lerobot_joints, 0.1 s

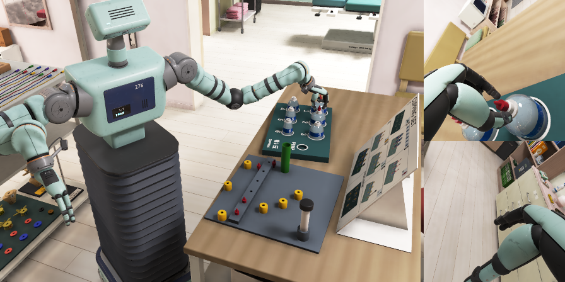R joints 14 86 10 127 100 -92 68, 428 -365 232, 0 0 -100, 100 0 0, 81, tips 13 -10 103, 18 89 104, 3 90 105. L joints 8 46 54 84 47 -100 48, 311 755 103, 3 4 -100, -42 -90 -5, 14, tips 13 -21 105, 13 -58 105, 6 -37 57. Torso joints 240. Base. Camera 1306 -507 925, -69 48 -53, 59 81 -3
{"right_j1.pos": 13.8, "right_j2.pos": 86.2, "right_j3.pos": 10.4, "right_j4.pos": 126.6, "right_j5.pos": 100.0, "right_j6.pos": -91.9, "right_j7.pos": 68.2, "right_grip.pos": 100, "right_thumb_x.pos": 12.6, "right_thumb_y.pos": -10.3, "right_thumb_z.pos": 103.3, "right_index_x.pos": 17.8, "right_index_y.pos": 89.0, "right_index_z.pos": 104.3, "right_middle_x.pos": 3.4, "right_middle_y.pos": 89.6, "right_middle_z.pos": 105.3, "left_j1.pos": 8.5, "left_j2.pos": 45.8, "left_j3.pos": 54.4, "left_j4.pos": 84.3, "left_j5.pos": 46.8, "left_j6.pos": -99.7, "left_j7.pos": 47.6, "left_grip.pos": 17, "left_thumb_x.pos": 12.6, "left_thumb_y.pos": -20.9, "left_thumb_z.pos": 104.6, "left_index_x.pos": 13.4, "left_index_y.pos": -57.6, "left_index_z.pos": 105.5, "left_middle_x.pos": 5.6, "left_middle_y.pos": -37.3, "left_middle_z.pos": 57.2, "t1.pos": 239.5, "forward.pos": 0.0, "left.pos": 0.0, "turn_left.pos": 0.0}

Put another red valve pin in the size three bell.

{"right_j1.pos": 13.8, "right_j2.pos": 86.1, "right_j3.pos": 10.4, "right_j4.pos": 126.5, "right_j5.pos": 100.0, "right_j6.pos": -91.9, "right_j7.pos": 68.2, "right_grip.pos": 100, "right_thumb_x.pos": 12.6, "right_thumb_y.pos": -10.3, "right_thumb_z.pos": 103.3, "right_index_x.pos": 17.8, "right_index_y.pos": 89.0, "right_index_z.pos": 104.3, "right_middle_x.pos": 3.4, "right_middle_y.pos": 89.6, "right_middle_z.pos": 105.3, "left_j1.pos": 9.0, "left_j2.pos": 46.5, "left_j3.pos": 54.8, "left_j4.pos": 84.8, "left_j5.pos": 47.6, "left_j6.pos": -101.6, "left_j7.pos": 48.1, "left_grip.pos": 18, "left_thumb_x.pos": 12.7, "left_thumb_y.pos": -20.3, "left_thumb_z.pos": 104.6, "left_index_x.pos": 12.4, "left_index_y.pos": -57.6, "left_index_z.pos": 105.5, "left_middle_x.pos": 5.6, "left_middle_y.pos": -37.2, "left_middle_z.pos": 60.6, "t1.pos": 239.5, "forward.pos": 0.0, "left.pos": 0.0, "turn_left.pos": 0.0}
